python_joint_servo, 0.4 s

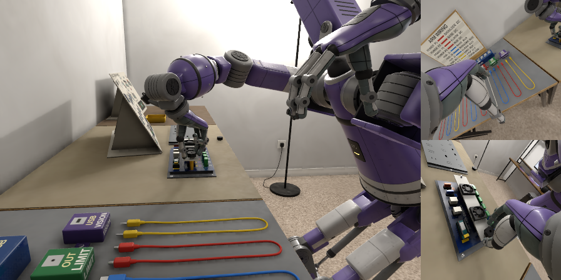R joints 138 -5 -118 48 -56 115 8, 536 -29 69, 0 0 -100, -78 -63 0, 35, tips 15 22 124, 23 72 125, 6 71 125, -10 40 62. L joints 147 98 -61 128 100 -100 31, 348 368 259, 0 0 -100, -100 0 0, 96, tips 15 12 123, 21 -106 124, 4 -106 125, -13 -107 122. Torso joints 284. Base. Camera 569 740 317, -11 -96 -26, -99 11 1
right.servo_j([2.414, -0.082, -2.054, 0.839, -0.969, 2.011, 0.139])
right.gripper.move(0.035)
right.move_thumb(0.015, 0.022, 0.124)
right.move_index(0.023, 0.072, 0.125)
right.move_middle(0.006, 0.071, 0.125)
right.move_ring(-0.010, 0.040, 0.062)
left.servo_j([2.566, 1.702, -1.071, 2.227, 1.745, -1.737, 0.545])
left.gripper.move(0.096)
left.move_thumb(0.015, 0.012, 0.123)
left.move_index(0.021, -0.106, 0.124)
left.move_middle(0.004, -0.106, 0.125)
left.move_ring(-0.013, -0.107, 0.122)
torso.move(0.284)
base.move(0.000, 0.000, 0.000)

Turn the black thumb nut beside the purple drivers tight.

right.servo_j([2.466, 0.033, -1.925, 1.318, -1.432, 1.928, -0.375])
right.gripper.move(0.033)
right.move_index(0.024, 0.071, 0.125)
right.move_middle(0.006, 0.072, 0.125)
right.move_ring(-0.010, 0.040, 0.066)
left.servo_j([2.556, 1.701, -1.054, 2.224, 1.748, -1.740, 0.546])
torso.move(0.282)
